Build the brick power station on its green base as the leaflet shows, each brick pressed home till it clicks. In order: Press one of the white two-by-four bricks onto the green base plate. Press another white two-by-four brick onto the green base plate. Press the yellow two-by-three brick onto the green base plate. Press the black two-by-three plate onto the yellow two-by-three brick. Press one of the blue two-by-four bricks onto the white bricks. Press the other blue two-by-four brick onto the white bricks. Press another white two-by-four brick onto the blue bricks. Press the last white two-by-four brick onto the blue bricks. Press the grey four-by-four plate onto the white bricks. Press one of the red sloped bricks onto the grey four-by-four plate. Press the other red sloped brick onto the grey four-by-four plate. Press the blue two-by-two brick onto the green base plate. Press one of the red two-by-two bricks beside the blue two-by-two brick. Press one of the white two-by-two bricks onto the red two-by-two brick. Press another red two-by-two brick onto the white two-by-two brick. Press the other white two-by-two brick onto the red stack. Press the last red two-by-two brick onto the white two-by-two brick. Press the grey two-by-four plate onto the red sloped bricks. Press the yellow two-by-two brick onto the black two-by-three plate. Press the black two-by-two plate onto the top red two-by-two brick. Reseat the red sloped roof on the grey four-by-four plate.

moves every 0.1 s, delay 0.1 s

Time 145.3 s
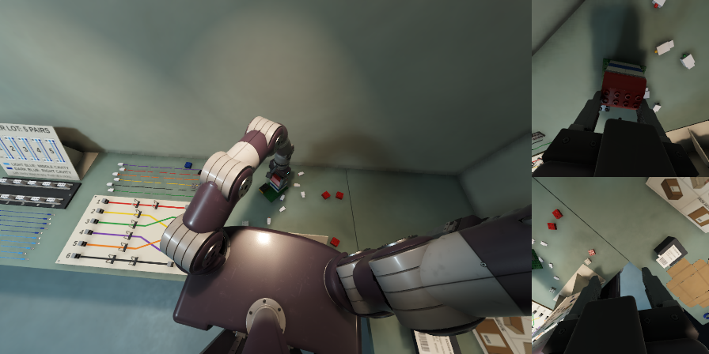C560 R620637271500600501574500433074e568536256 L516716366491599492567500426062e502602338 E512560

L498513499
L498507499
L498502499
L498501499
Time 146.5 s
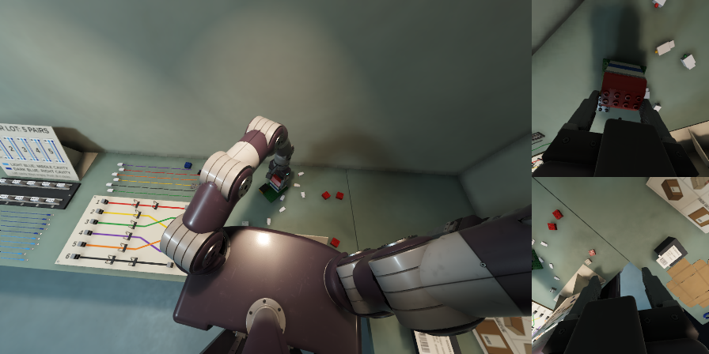C560 R619637271500600500574500433074e568536255 L516716365491599492567500426073e502601336 E512560

L498478499
L495468500
L488464502500498499500
L471475507502496497500
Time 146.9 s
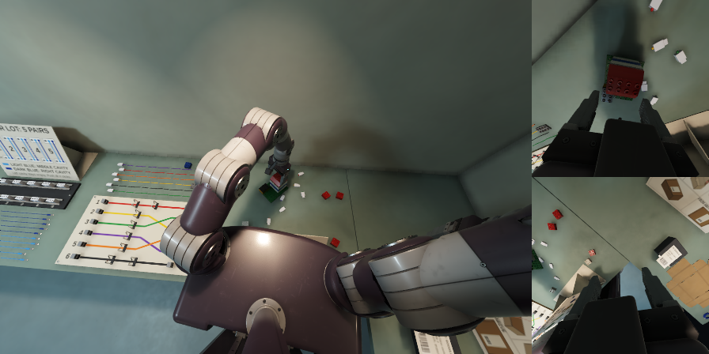C560 R619637271500600500574500433074e568536255 L513704366492599492568500426073e498589335 E512560

L455490511504494496500
L449499514505493495500
L448502514505493496500
L448503513505493496500
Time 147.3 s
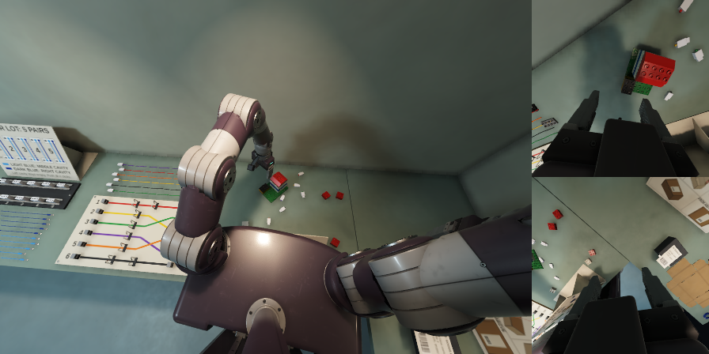C560 R620637271500600500574500433074e568536255 L493702371499600499575500433073e484584338 E512560

L449504513506493496500
L449505514506493496500
L448506514506493496500
L448506513506492497500
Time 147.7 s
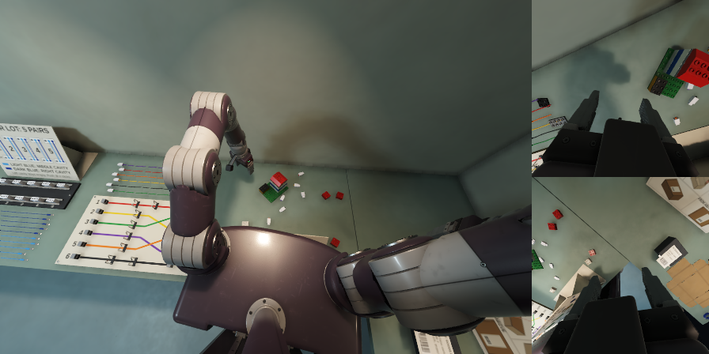C560 R619637271500600500574500433074e568536255 L474704377506600506580499441073e470584340 E512560

L448506514506492497500
L448507514506493497500
L449507514507493497500
L449508513507493497500
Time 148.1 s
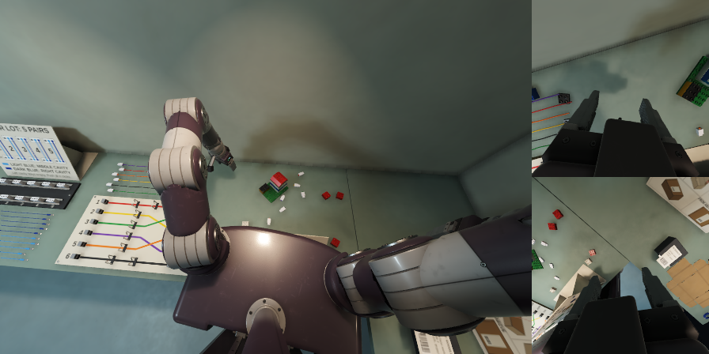C560 R620637271500600500574500433074e568536255 L451707383510598516587499450073e453588341 E512560

L449508513507493497500
L449509514507493498500
L448509515507493498500
L449510514507493498500
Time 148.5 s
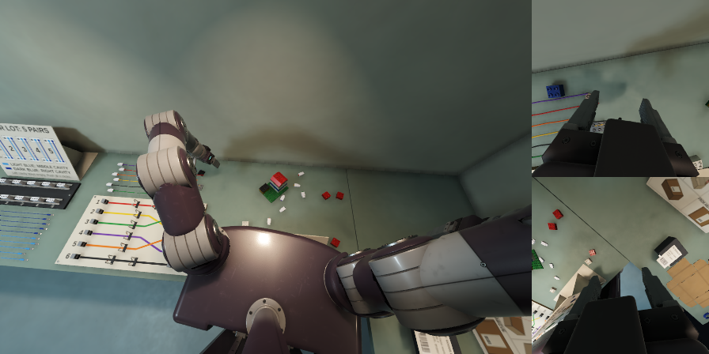C560 R620637271500600500574500433074e568536255 L426712390513595527592499460073e435600337 E512560

L449510514507493498500
L449511515507493498500
L451513514507493499500
L456513512507493499500
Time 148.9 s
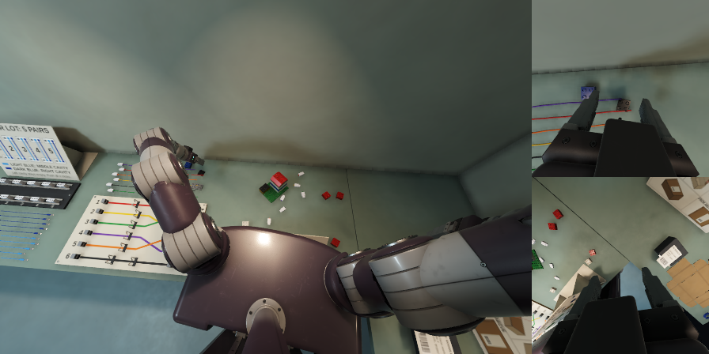C560 R620637271500600500574500433074e568536255 L407716396513592536595499469073e425610335 E512560

L464512510506494499500
L476509507504496500500
L487506504503498501500
L495503502
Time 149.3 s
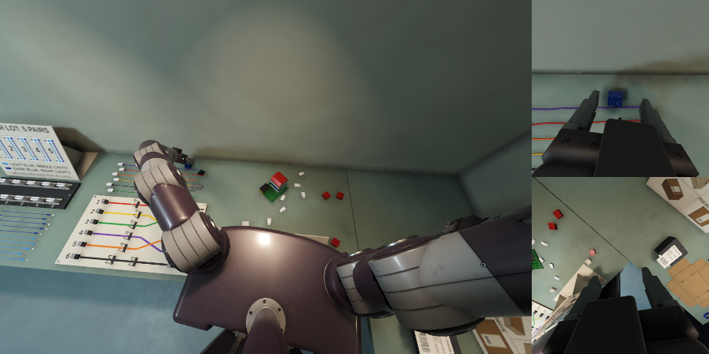C560 R620637271500600500574500433074e569536255 L393721400511590543597500475073e419623332 E512560

hold
hold
hold
hold
hold
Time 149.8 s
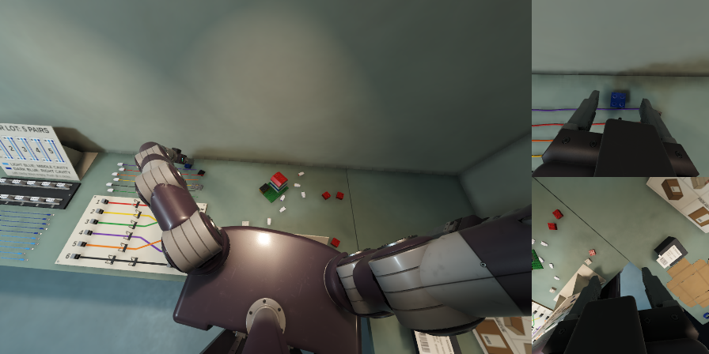C560 R620637271500600500574500433074e569536255 L392722400511589544597500476073e418626332 E512560

hold
L501499499
hold
L501498499
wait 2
L499508498500497500472
